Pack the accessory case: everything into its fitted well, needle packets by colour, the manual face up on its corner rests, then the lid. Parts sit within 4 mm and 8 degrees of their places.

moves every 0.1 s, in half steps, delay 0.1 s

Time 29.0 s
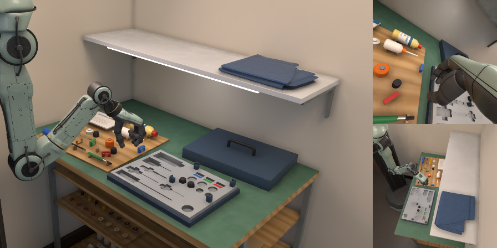C524 R449683611500600499585500553035t519529649i531583650m509583650r486549579e373679547

R433510551502508501500
R439518546501508503500
R461528530
R484534513
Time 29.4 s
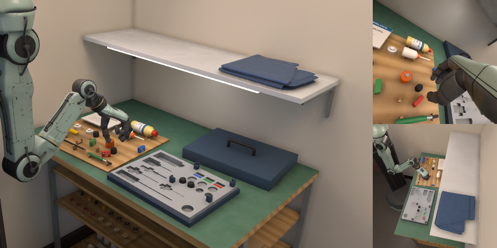C524 R436686621500600500588500548035t519529649i531583650m509583650r486549579e372679545

R495522504502500501500
R498508499
hold
hold
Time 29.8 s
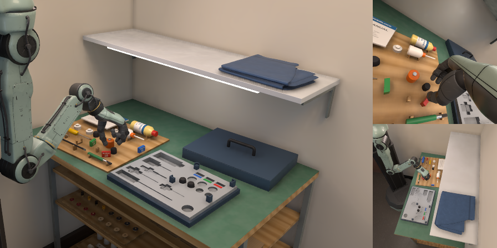C524 R434690622500600500588500547035t519529649i531583650m509583650r486549579e371678542

R501502503
R503512509
R506526516
R506532513
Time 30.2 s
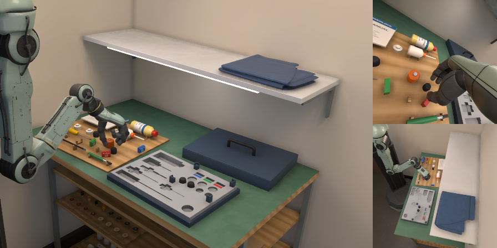C524 R434692623500600500588500547035t519529649i531583650m509583650r486549579e371678542

R503530507
R502518501
hold
hold
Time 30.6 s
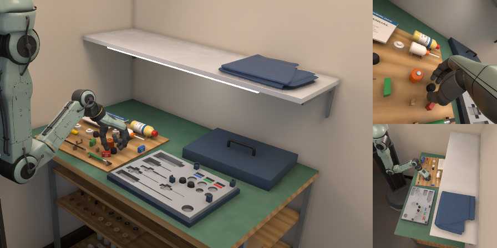C524 R435698625500600500588500547035t519529649i531583650m509583650r486549579e370678541

hold
R500504500t500504500i500497500m500496500
R500508500t500507500i500493500m500493500
R500508500t500510500i500490500m500490500
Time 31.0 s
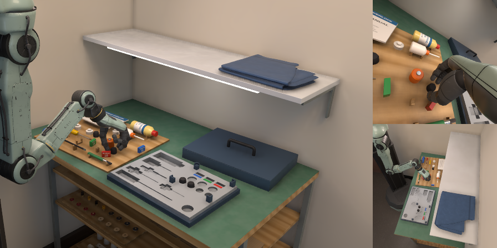C524 R435698625500600500588500547028t520532649i531580650m509579650r486549579e370678541

Rt500507500i499495500m500494500
Ri499495500m500494500
Rt500502499i499498500m499498499
Rt500506498i500497499m499497498r500500498
R498500499t501511496i499496498m499495497r500500496
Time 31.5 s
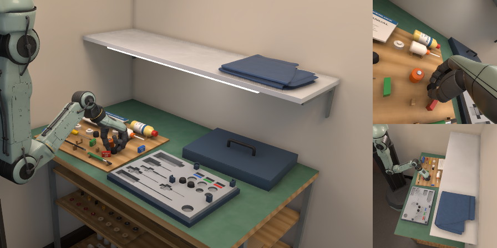C524 R435699625500600500588500547019t520536649i531574650m508574651r486549579e370678541

R500498500t501511497
R500492500i499495498r500500497
R501474498r500500497
R505454496i500495499r500501497
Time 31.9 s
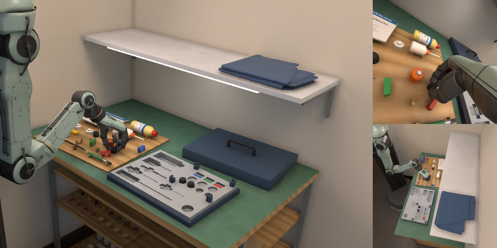C524 R435698625500600500588500547017t520538648i530574650m508574650r486549575e370678541

R522434485500498500500r500501497
R539428470500496500500r500501497
R552448458501494503500
R562474450501492503500t500510498r500501497
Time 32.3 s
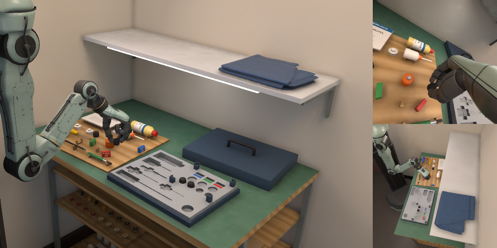C524 R440685622500600501587500548017t520538648i531574650m508574650r486550571e374679547

R567488446502492501500
R569496447502492501500
R570500445502492501500
R572500442502492501500
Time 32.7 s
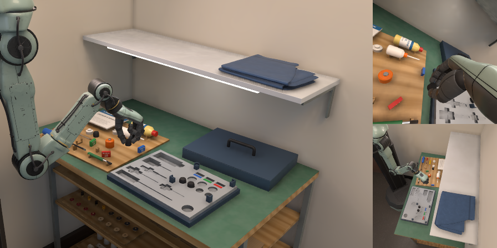C524 R454682610498600502584501554017t519538649i531573650m508574650r486551568e378679551

R576500440502492501500
R578500436502492501500
R582500434502490501500
R585500434502490501500
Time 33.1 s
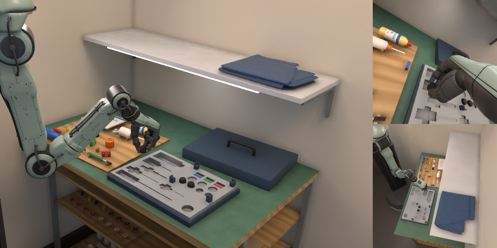C524 R470682597496600504580501560017t519538649i531573650m508574650r486551568e387678552

R586500432502490501500
R584498431502490501500
R584498431502492501500
R585500434503492502500
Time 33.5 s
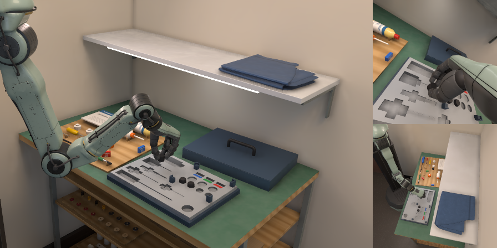C524 R491682580493600506574501567017t519538649i531573650m508574650r486551568e408673549

R585500434503490502500
R585498434502490501500
R583500433502492501500
R579510435502492501500
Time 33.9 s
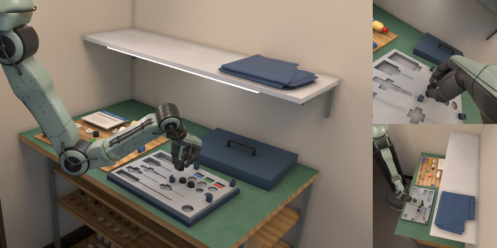C524 R508682567490599508569501572017t519538649i531573650m508574650r486551568e421667544

R573524440501492498500
R550534461501494498500
R521540483
R505530496
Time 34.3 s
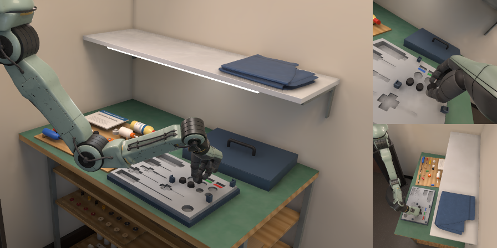C524 R523686555488599509565500576017t519538649i531573650m508574650r486551568e434659537

hold
hold
hold
R497510501
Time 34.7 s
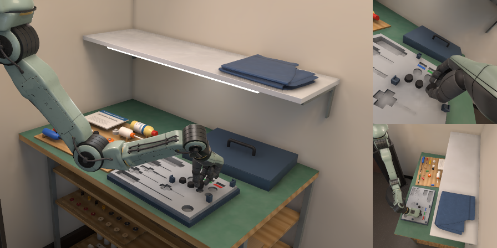C524 R523690554489599509565500576017t519538649i531573650m508574650r486551568e433659537

R494518501499500497500
R497518501i499494498r500501499
R500510500
R502504497
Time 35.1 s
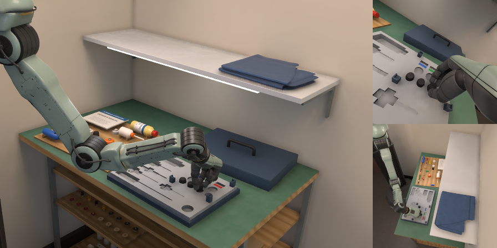C524 R523693554490599509565499576017t519538649i531573650m508574650r486551568e431661538

R505502496498500499500
R500502500494500494500
R494504506489500488500
R493506507488500485500
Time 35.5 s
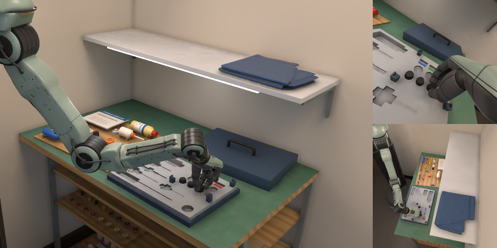C524 R524694554492599507565500576016t519538649i531573650m508574650r486552567e431661538

R494506506489500488500
R496504502494500494500
hold
R500500500
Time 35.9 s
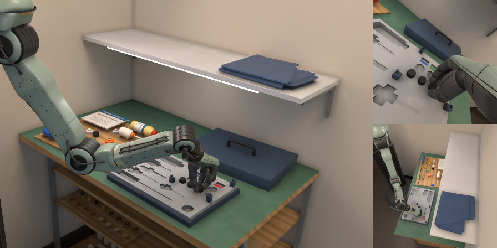C524 R523695554501600500565500576016t518538649i531573650m508574650r486552567e426665540

hold
R499500502t502508498i499496499m500497499
R500504500t501503500i500499500m500499500
R500506500t500499500i500501500m500501500
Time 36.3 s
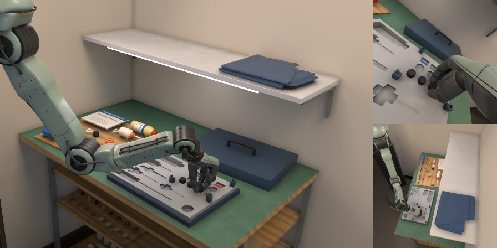C524 R523695554501600500565500576017t518538649i531573650m508574650r486552567e426665540

hold
Rt500499500i500501500m500501500
R500504500t500498500m500501500
Rt500496500i500503500m500503500
